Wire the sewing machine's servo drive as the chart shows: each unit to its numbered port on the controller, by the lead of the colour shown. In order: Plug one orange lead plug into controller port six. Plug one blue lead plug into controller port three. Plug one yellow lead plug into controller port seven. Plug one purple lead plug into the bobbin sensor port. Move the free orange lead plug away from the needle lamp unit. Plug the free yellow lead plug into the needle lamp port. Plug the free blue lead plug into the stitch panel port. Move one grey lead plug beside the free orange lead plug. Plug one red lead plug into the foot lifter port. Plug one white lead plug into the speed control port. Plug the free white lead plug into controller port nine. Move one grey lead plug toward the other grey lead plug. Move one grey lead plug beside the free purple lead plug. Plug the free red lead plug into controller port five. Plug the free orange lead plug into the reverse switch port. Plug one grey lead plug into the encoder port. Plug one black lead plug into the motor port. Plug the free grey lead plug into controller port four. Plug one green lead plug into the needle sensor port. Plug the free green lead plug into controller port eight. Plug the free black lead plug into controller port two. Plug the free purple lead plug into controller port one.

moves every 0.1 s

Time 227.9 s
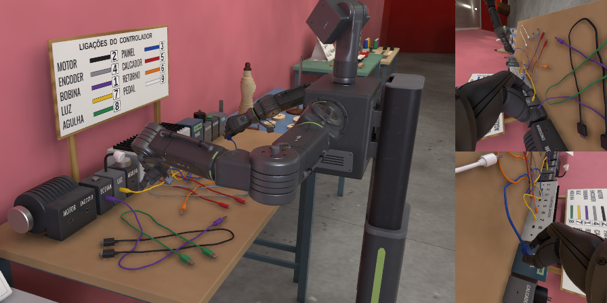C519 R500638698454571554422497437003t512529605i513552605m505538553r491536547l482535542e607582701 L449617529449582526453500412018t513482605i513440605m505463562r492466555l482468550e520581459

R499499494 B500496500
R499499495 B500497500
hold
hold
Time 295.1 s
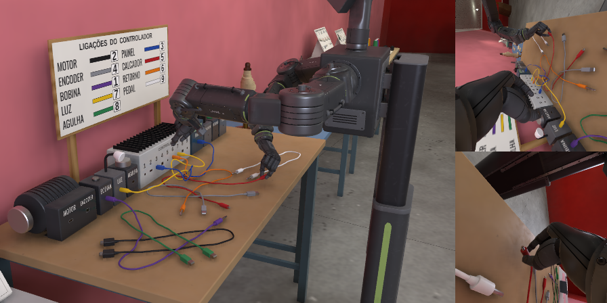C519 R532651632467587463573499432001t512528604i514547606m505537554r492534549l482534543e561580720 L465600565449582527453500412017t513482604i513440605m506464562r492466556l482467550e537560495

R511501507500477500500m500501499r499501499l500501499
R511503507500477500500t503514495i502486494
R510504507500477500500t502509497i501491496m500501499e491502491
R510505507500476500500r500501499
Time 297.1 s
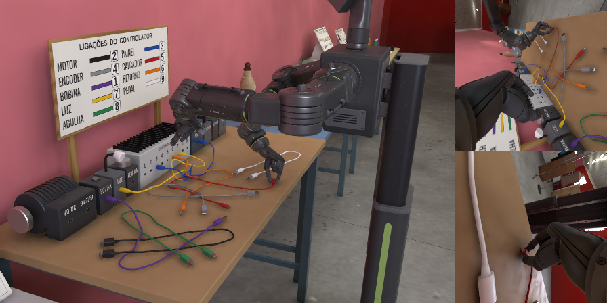C519 R540657637495586450599498486002t511528604i515547606m505538552r491536547l482535542e556585713 L465600565449582527453500412017t513482604i513440605m506464562r492466556l482467550e537559495

R501500500500500500500
hold
hold
hold
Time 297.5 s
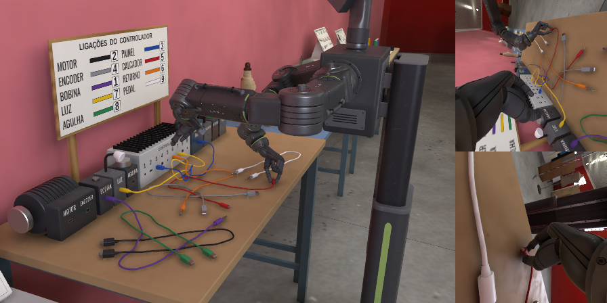C519 R540657637495586450599498487002t512528604i516547606m505538552r491536547l482535542e556585713 L465600565449582527453500412017t513482604i513440605m506464562r492466556l482467550e537559495

hold
Rt505518493
hold
hold
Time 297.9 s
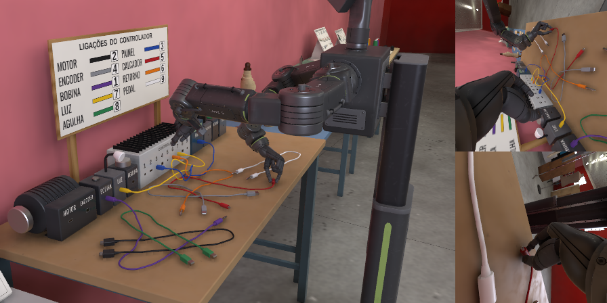C519 R540657637495586450599498487002t513528604i516547606m505538552r491536547l482535542e556585713 L465600565449582527453500412017t513482604i513440605m506464562r492466556l482467550e537559495

Rt504517494i501483492
Rt502508498i500492497
Rt499500500i501500500
Rt500499500i501501500
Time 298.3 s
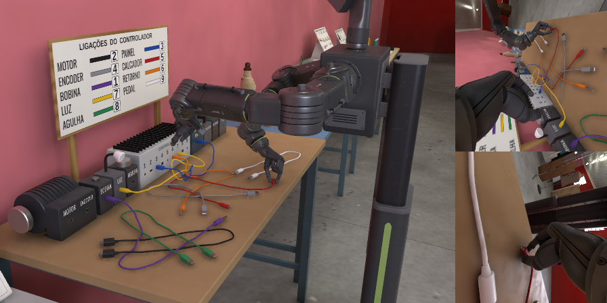C519 R540657637495586450599498486003t513527604i515548606m505538552r491536547l482535542e556585713 L465600565449582527453500412017t513482604i513440605m506464562r492466556l482467550e537559495

Rt500499500i501502500
Rt500498500i500502500
Rt500497500i500504500
Rt500490500i499513500m500499504r500500503l500498502
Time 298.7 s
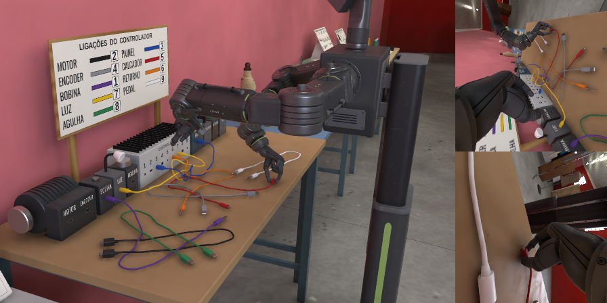C519 R540657637495587450599498486007t513524605i516549605m505538552r491536547l482535542e556585713 L465600565449582527453500412017t513482604i513440605m506464562r492466556l482467550e537559495

Rt500490500i498515500m500500505r500499503l500499504
Rt500495500i498514500m500500505r500498506l500499503
Rt500501500i497506499m500500505r500500504l501499505
Ri498498500m500500504r500500503
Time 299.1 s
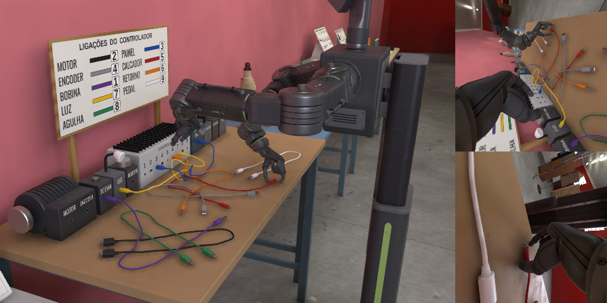C519 R540657637495587450599498486022t513517605i513565605m505537558r492534552l482533546e556585713 L465600565449582527453500412017t513482604i513440605m506464562r492466556l482467550e537559495

Ri499496500m500499504r500500502
hold
R501499501i500498500r500500501l500500501
R502496501r500500501
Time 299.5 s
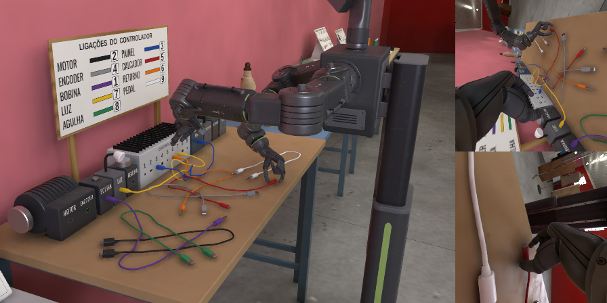C519 R540657637495587450599498487017t513519605i512561605m505536562r492534554l482532549e556585713 L465600565449582527453500412017t513482604i513440605m506464562r492466556l482467550e537559495

R502492502
R503481506
R503468512501500500500
R504459521501502500500e513473522
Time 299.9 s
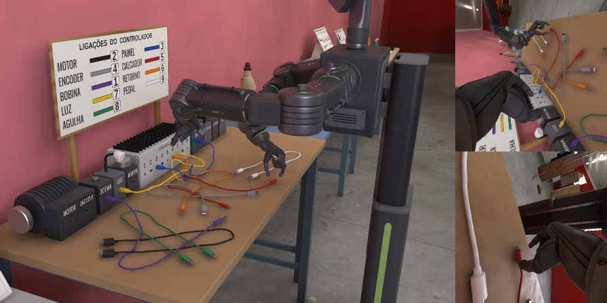C519 R540650639494587451599499486017t513519605i512561605m505536562r492534555l482532550e557582715 L465600565449582527453500412017t513482604i513440605m506464562r492466556l482467550e537559495

R504456529500505500500e521471527
R503461536499510500500e530472531 L505501504500502500500
R502469540499516500500e540478533 L510503508500506500500
R502475542499520500500 L518508516501511501500
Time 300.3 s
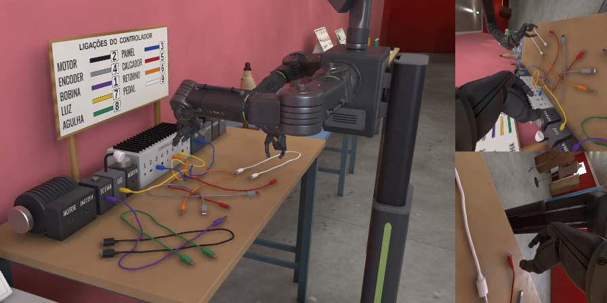C519 R541638651488587451597499474017t513519605i512561605m505536562r492534555l482532550e566572725 L467601567450582529450500413017t513482604i513440605m506464562r492466556l482467550e537559495

R501479543499523500500 L526513522501516501500
R501480543499523500500 L531516526502520502500
R500481543499523501500 L534517528502522502500
R500481543499523501500 L534518529502523502500
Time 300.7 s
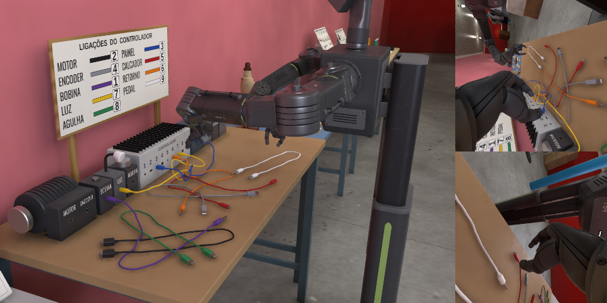C519 R540631665475586455586499449017t513519605i512561605m505536562r492534555l482532550e583568734 L476606576456580541432500426017t513482604i513440605m506464562r492466556l482467550e535560496

R500481542499524501500 L534518530502523501500
R500481542499524501500e547489510 L534518530502523501500
R500480542499524501500e545488507 L534518529502523501500
R500480542499523501500 L534518529502523501500
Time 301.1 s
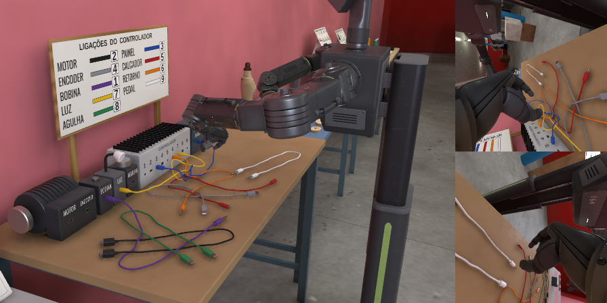C519 R539626678464585462572499430017t513519605i512561605m505536562r492534555l482532550e599565739 L486612585466578552417501444017t513482604i513440605m506464562r492466556l482467550e530562498

R500480542499523501500 L534518529502524501500
R500481542500523501500 L534518530502524500500
R500481541500524501500 L533518530503523500500
R500481541500524501500 L533518530503523500500
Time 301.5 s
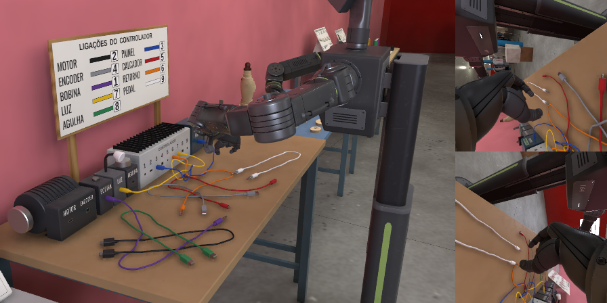C519 R538619694453584474548499412017t513519605i512561605m505536562r492534555l482532550e614562739 L499618596482577562404501471017t513482604i513440605m506464562r492466556l482467550e523566503

R500481541500524502500 L533518529503523500500
R499480541500523502500 L533518529503523500500e473514527
R499480541500523501500 L533518530502523500500
R499480541500523501500 L533518530502523500500
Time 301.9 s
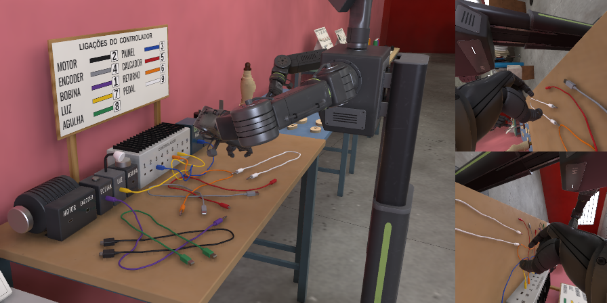C519 R538612708447584487523500403017t513519605i512561605m505536562r492534555l482532550e624561738 L510625607499575567400502497017t513482604i513440605m506464562r492466556l482467550e514571512

R499481541500524501500 L533519530502523500500
R499481541500524502500 L533518530503522500500
R499480540501524502500 L532518530503522500500
R499480540501524502500 L533519530503522499500e478519545
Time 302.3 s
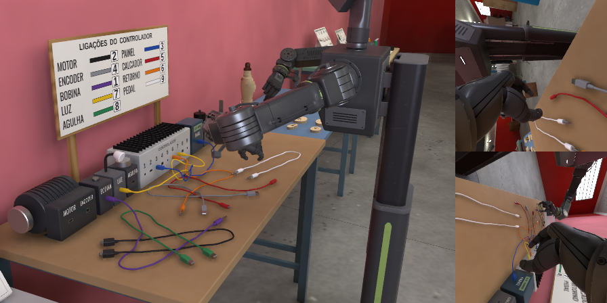C519 R537606722444583503495500400017t513519605i512561605m505536562r492534555l482532550e632561736 L521631617517573567403502523017t513482604i513440605m506464562r492466556l482467550e506578524

R498480540501523501500 L533521530502522499500
R499483535500521501500 L534526531502519499500
R499486528500517501500 L534532532501516500500
R500491517501511501500 L531531527501512500500
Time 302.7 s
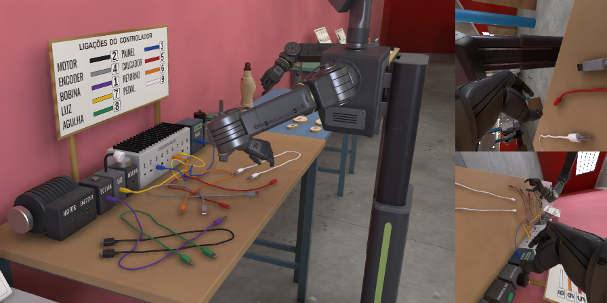C519 R536601734445582515473500404017t513519605i512561605m505536562r492534555l482532550e636561734 L532640628532571562410502544017t513482604i513440605m506464562r492466556l482467550e500586540

R500494508 L525526520501509500500
L516517512
L509510506501503500500
L504505503
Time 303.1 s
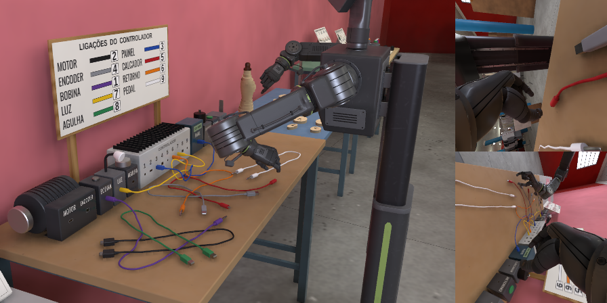C519 R536600736445582518470501405017t513519605i512561605m505536562r492534555l482532550e636561734 L537646632536571561413502549017t513482604i513440605m506464562r492466556l482467550e500591549

hold
L502501500
hold
hold
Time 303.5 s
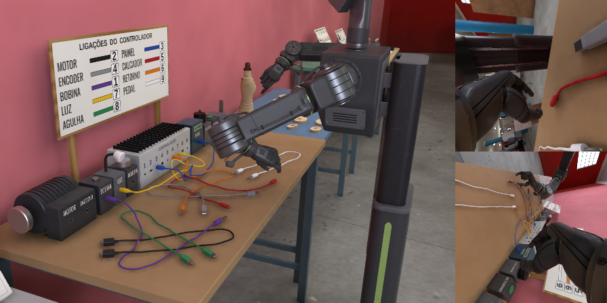C519 R536600736445582518470501405017t513519605i512561605m505536562r492534555l482532550e636561734 L538646633536571561413502550017t513482604i513440605m506464562r492466556l482467550e500592550

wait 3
L500500498
R500499497 L499500497
hold
hold
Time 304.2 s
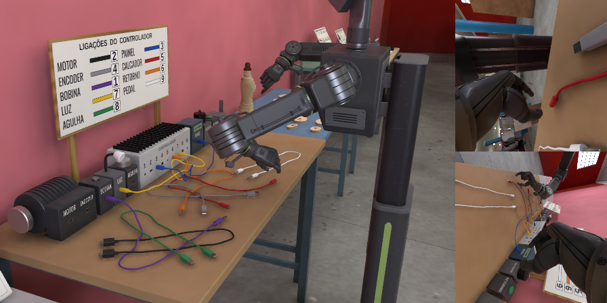C519 R536600735445582518470501405017t513519605i512561605m505536562r492534555l482532550e636561734 L538646632536571561413502549017t513482604i513440605m506464562r492466556l482467550e500592549

hold
hold
L501506500500502500500
L501513501500504500500e500505511
L501521502500506500500e500507515
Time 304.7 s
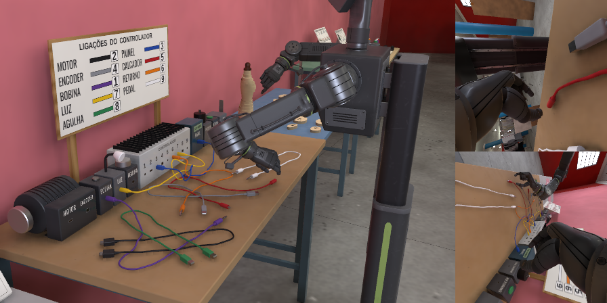C519 R536600735445582518470501405017t513519605i512561605m505536562r492534555l482532550e636561734 L538649633538571560414502552017t513482604i513440605m506464562r492466556l482467550e500593550

L501524503500507501500
L501523503500506501500
L501520502500506501500
L501514501
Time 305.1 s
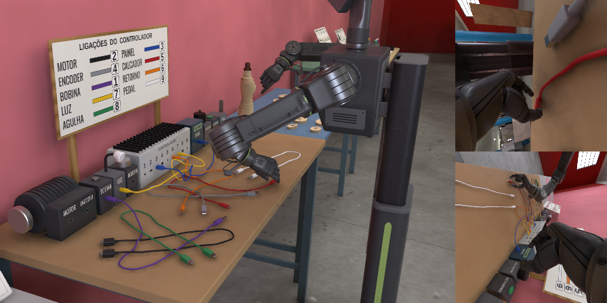C519 R536600735445582518470501405017t513519605i512561605m505536562r492534555l482532550e636561734 L538656634542571557419502558017t513482604i513440605m506464562r492466556l482467550e501596556

L501508500
hold
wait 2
Lt501498500i500502500
Lt501496500i500505500
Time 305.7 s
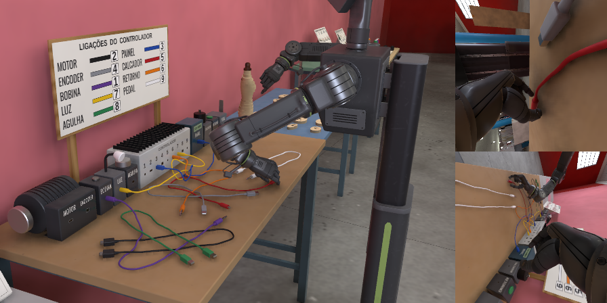C519 R536600735445582518470501405017t513519605i512561605m505536562r492534555l482532550e636561734 L538658634542571556419502559017t511481604i513440605m506464562r492466556l482467550e501597557

hold
Lt501496500i500505500
Lt501496500i500505500
Li500505500
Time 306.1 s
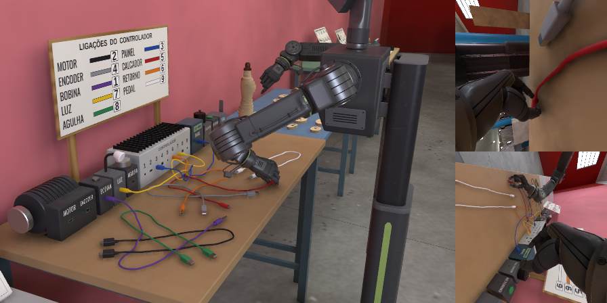C519 R536600735445582518470501405017t513519605i512561605m505536562r492534555l482532550e636561734 L538658634542571556419502559011t511478604i512445606m506464562r492466556l482467550e501597557

Lt501496500i501506500
Lt501496500i501507500
Lt501496500i501507499
Lt501496500i501508499
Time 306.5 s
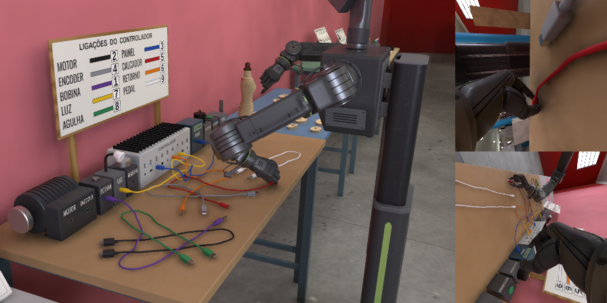C519 R536600735445582518470501405017t513519605i512561605m505536562r492534555l482532550e636561734 L538658634542571556419502559004t512473604i513449606m506464562r492466556l482467550e501597557

Lt500496500i501509499
Lt501498499i501505498
Lt501493498i502510496m500500499r500500499l500500499
Lt502487495i503515493m500500497r500500497l500500498
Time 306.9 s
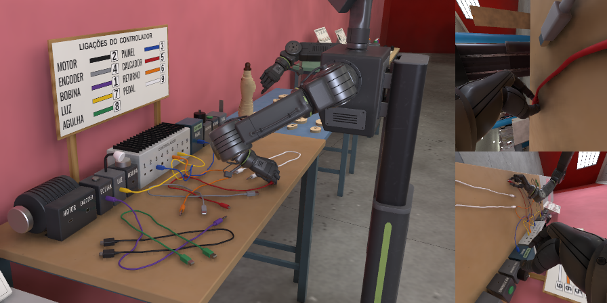C519 R536600735445582518470501405017t513519605i512561605m505536562r492534555l482532550e636561734 L538658634543571556419502559003t512473604i513451606m506464562r492466555l482467550e501597557

Lt502485495i503516493
Li503516494m500500497l501500498
Lm500500497r500500498l501500498
Lr500500498
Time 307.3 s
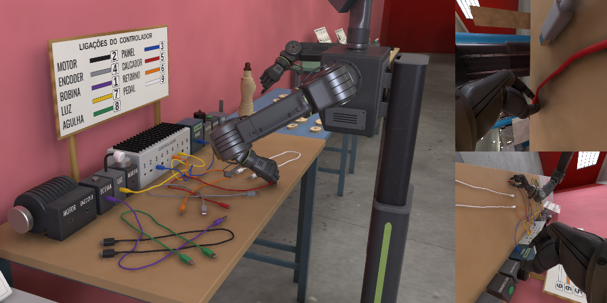C519 R536600735445582518470501405017t513519605i512561605m505536562r492534555l482532550e636561734 L538657634543571556419502559002t513472604i514451606m506463558r492466552l483467547e501597557

Lm500500497r500500498l500500498
hold
L500499499m500500497r500500498l500500498
L499495499
L493489500501497500500
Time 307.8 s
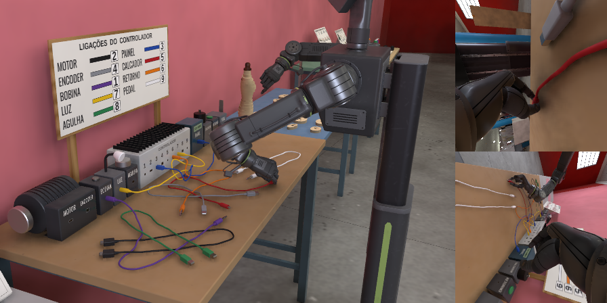C519 R536600735445582518470501405017t513519605i512561605m505536562r492534555l482532550e636561734 L538657634542571556419502559002t512472604i515452606m506463554r492466550l482467545e501597557

L487483501501494500500t502488496i501513495m500499498r500499498l500499499
L476481502500488500500t502493498i500509497l500499499
L466481503500484500500t502494498i500507497m500499500e496487485
L459481506500481500500r499499500l500499500e497487485
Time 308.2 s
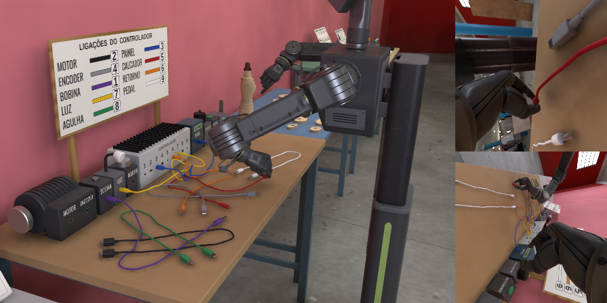C519 R536600735445582518470501405017t513519605i512561605m505536562r492534555l482532550e636561734 L533652635538571560414502552003t513472604i514452606m506462553r492466548l482466544e500594553

L457481510501480500500t501493498i500507498e497488489
L461482520501481500500m500500501e497492500
L466483532501482500500e495495513
L472484544500484500500i501508497e494496527
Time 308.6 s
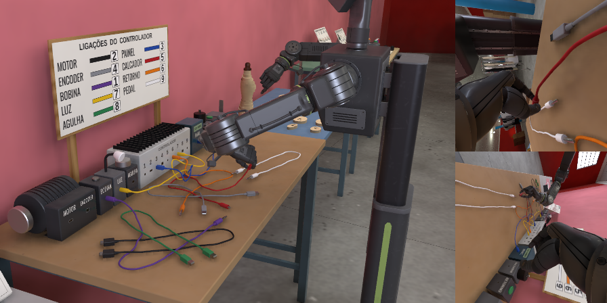C519 R536600735445582518470501405017t513519605i512561605m505536562r492534555l482532550e636560734 L519646639524570567405502532003t514472604i513451606m506462554r491465548l482465544e499590552

L475485551500485500500t500491498i501510497
L477485555500486500500t500489497i502511496m500500499r500499499l500500499
L478485555501486501500t500488496i502512495
L482487546501488501500t501487495i503514494
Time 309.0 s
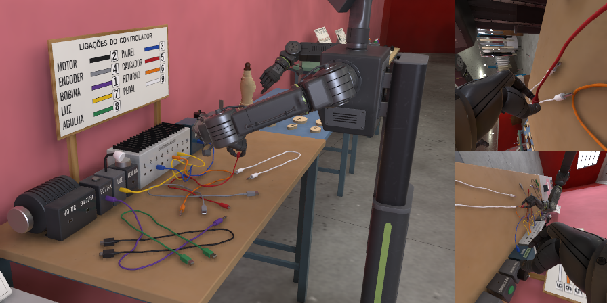C519 R536600735445582518470501405017t513519605i512561605m505536562r492534555l482532550e636561734 L508641659511571570401502514003t513472604i513452606m506462554r491464548l482465543e497590564

L487490535501490501500t501485495i503515494
L493494521
hold
Lt501488496i500513495
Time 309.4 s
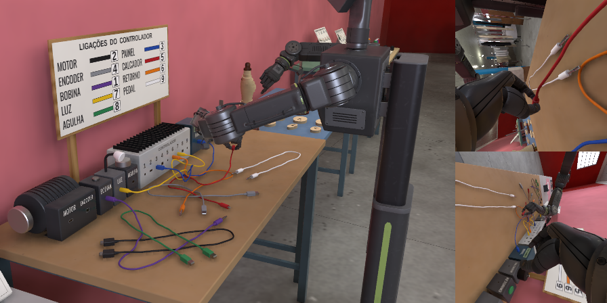C519 R536600735445582518470501405017t513519605i512561605m505536562r492534555l482532550e636561734 L505639668505570571400502505002t513471604i515452606m506462553r491464547l481465543e497590571

Lt501493498i500509497m500500499
Lt501495499i500507498m499500500
Lm500500501l501500501
L502499504500499500500t501491497i501510496
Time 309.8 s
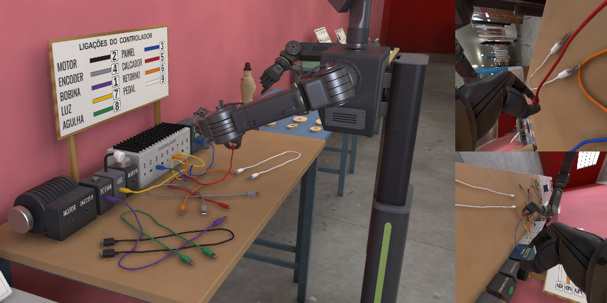C519 R536600735445582518470501405017t513519605i512561605m505536562r492534555l482532550e636561734 L504639668505570571400501505003t513473604i513451606m505462553r491464547l482465543e497590571

L504499514500498500500t501490497i502511496e501498514
L507499530500495500500t501489497m500500499l500500499e503498528
L510500547500493500500e507499542
L514501560500491500500t501488496i502512496e513501552
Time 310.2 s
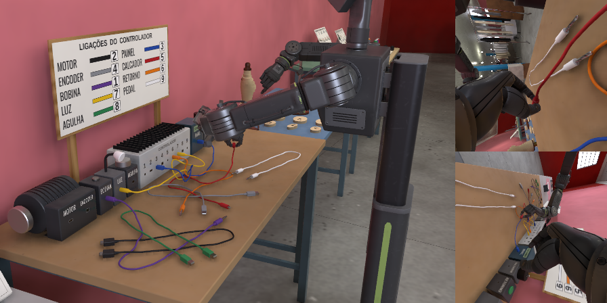C519 R536600735445582518470501405017t513519605i512561605m505536562r492534555l482532550e636560734 L506639677502571571400502501003t513472604i514452606m506462553r491464547l482465543e498589578

L515500567500490500500t501486495i502514495e519501559
L516499569500489501500t501484494i502517493e524500562
L516499569500489501500t502482493i503519492e531498564
L516499569501489501500t502480492i504521491e539497568
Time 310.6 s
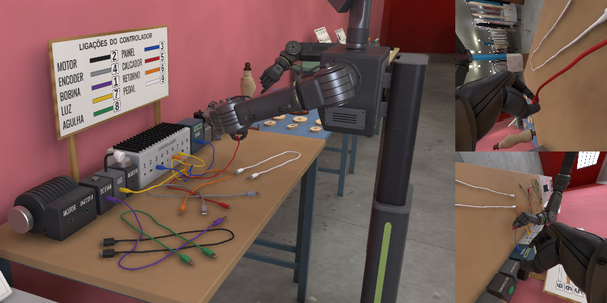C519 R536600735445582518470501405017t513519605i512561605m505536562r492534555l482532550e636561734 L510639697496571570400502491002t513471604i513452606m506462553r491464547l482465543e505589598

L516499570501489501500t503478491i505523489e553493574
L514499560501490500500e558491569
L511499538i504522490e545492548
L506499517500496501500
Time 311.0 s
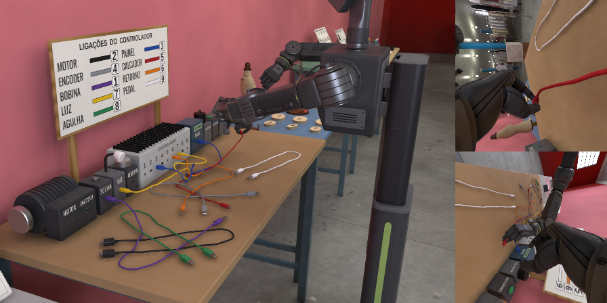C519 R536600735445582518470501405017t513519605i512561605m505536562r492534555l482532550e636561734 L514639720488571570402503480002t513472604i513452606m506462553r491464547l482465543e521587620

hold
R499499497500500500500 Lt502484494i503516493r500500499
R500499498 L501499498t501490497i501510497l500499500
L502499498i499511496
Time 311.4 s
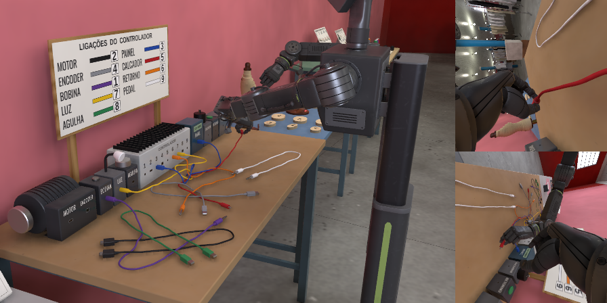C519 R536600735445582518470501405017t513519605i512561605m505536562r492534555l482532550e636561734 L514639721486571569402502479001t512471604i518452606m506462553r491464547l482465543e523586622

Lt503490497
Lt504490497
hold
hold
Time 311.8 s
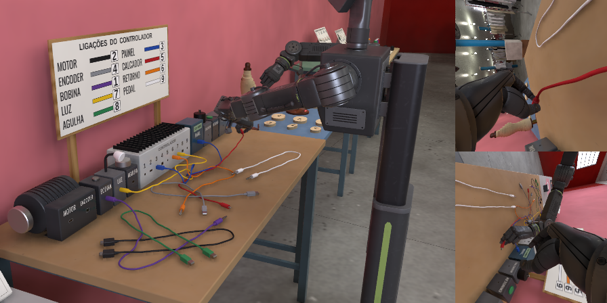C519 R536600735445582518470500405017t513519605i512561605m505536562r492534555l482532550e636561734 L514639721486571569402502479003t513472604i513452606m506462553r491464547l481464543e523587622

hold
hold
L502498497
hold
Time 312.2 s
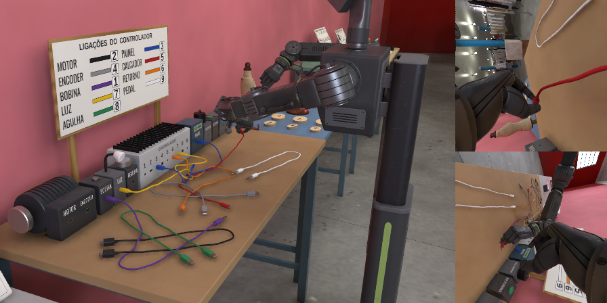C519 R536600735445582518470500405017t513519605i512561605m505536562r492534555l482532550e636561734 L514639721486571569402502479003t514472604i513452606m506462553r491464547l481464543e523587622

hold
hold
hold
hold
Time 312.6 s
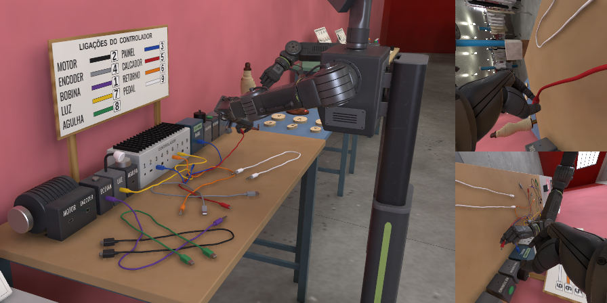C519 R536600735445582518470500405017t513519605i512561605m505536562r492534555l482532550e636561734 L514639721486571569402502479003t514472604i513452606m506462553r491464547l481464543e522587621

L501499496t501489496i502511496 B500499500
L500499495 B500497500
L499499494 B500496500
L499499493 B500495500
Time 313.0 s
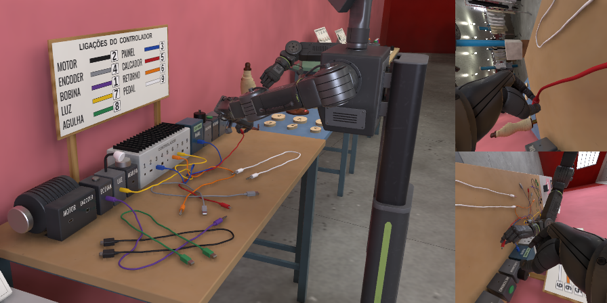C519 R536600736445582518470501405017t513519605i512561605m505536562r492534555l482532550e637561735 L514639721486571569402502478003t513473604i513452606m506462553r491464547l481464543e521587621

L499498491 B500494500
L497498489 B500493500
L497498488 B500492500
L496499487 B500490500
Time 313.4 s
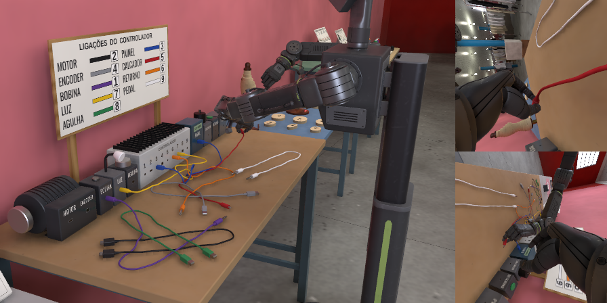C519 R537600739445582518470500405017t513519605i512561605m505536562r492534555l482532550e638561738 L515639721486571569402501478003t513473604i514452606m506462553r491464547l481464543e519588620

L496499487 B500489500
L496499486 B500488500
L495499484 B500487500
L494499482 B500486501
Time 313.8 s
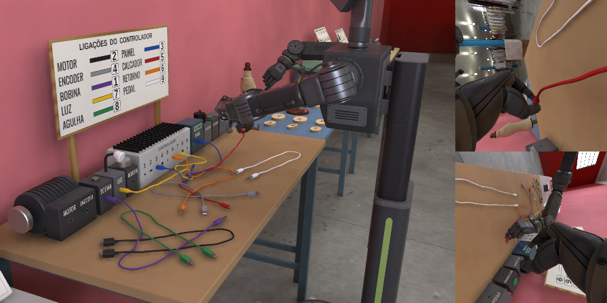C519 R539600743445582517470500405017t513519605i512561605m505536562r492534555l482532550e640561742 L515639722486571569402501478003t513473604i514452606m506462553r491464547l481464543e516588619

L494499482 B500486501
L493499481 B500485500
L493499480 B500485500
L493499480 B500484500
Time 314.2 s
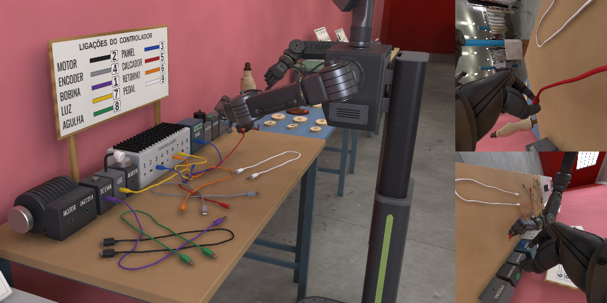C519 R541600749445582517470500405017t513519605i512561605m505536562r492534555l482532550e642561748 L515639722486571569402501478003t513473604i514452606m506462553r491464547l481464543e514589618

L493499479 B500483500
L492499479e489498482 B500483500
L492499479 B500483500
L492499478 B500483500
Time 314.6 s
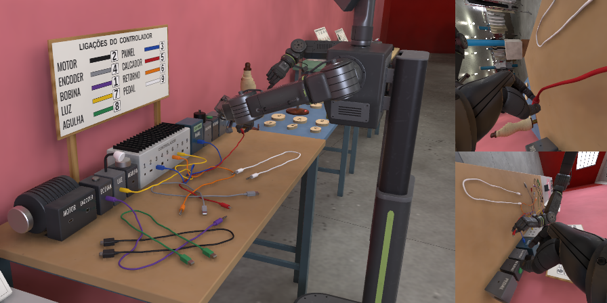C519 R544600756445582517470500405017t513519605i512561605m505536562r492534555l482532550e645561755 L515639722486571569402501478003t513473604i514452606m506462553r491464547l481464543e513589618

L492499478 B500483501
L492499478 B500483501
L492499479 B500482500
L492500479 B500483500
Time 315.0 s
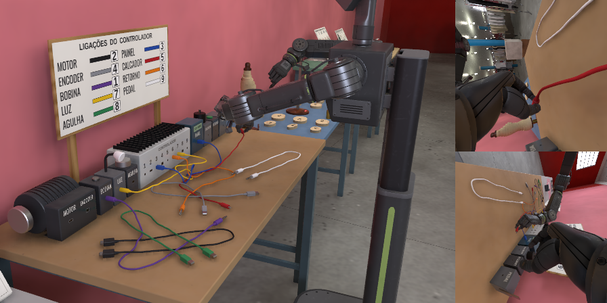C519 R547600762445582517470500404017t513519605i512561605m505536562r492534555l482532550e647561762 L515639722485571569402502478003t513473604i514452606m506462553r491464547l481464543e513589618

L493500480 B500483500
L492500479 B500484500
L493499480e495498483 B500484500
L493499480e495498484 B500485501
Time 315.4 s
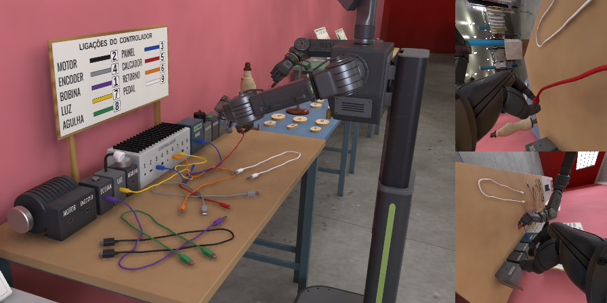C519 R549600769445582517470500405017t513519605i512561605m505536562r492534555l482532550e650561768 L515639722486571569402501478003t513473604i514452606m506462553r491464547l481464543e514589618

L493499481e495497486 B500486501
L494499483 B500487500
L494499483t500488497i501510497 B500487500
L495499485 B500488500
